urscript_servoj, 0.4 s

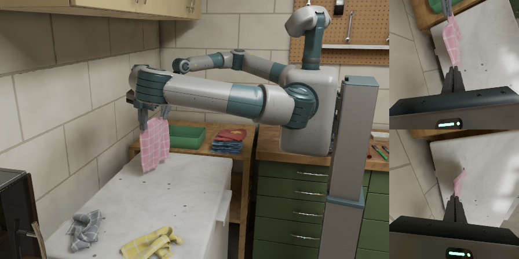R joints 102 31 -100 91 -79 63 149, 708 -73 252, 20 35 -92, -98 4 -20, 2. L joints 103 34 -99 91 -81 67 -33, 707 111 250, 20 -29 -94, -98 -3 -20, 2. Torso joints 763. Base. Camera -34 1243 665, 38 -87 -30, -91 -40 1
servoj([1.7873, 0.5408, -1.7405, 1.5846, -1.3807, 1.0968, 2.5925]) # right
rq_move(251) # right
servoj([1.7897, 0.5850, -1.7327, 1.5949, -1.4069, 1.1671, -0.5713]) # left
rq_move(251) # left
set_torso([0.763])
set_base([0.000, 0.000, 0.0000])

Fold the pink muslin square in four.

servoj([1.7840, 0.5409, -1.7412, 1.5833, -1.3839, 1.0931, 2.5924]) # right
servoj([1.7919, 0.5785, -1.7345, 1.5851, -1.4064, 1.1762, -0.5809]) # left
rq_move(244) # left
set_base([0.000, 0.000, -0.0001])
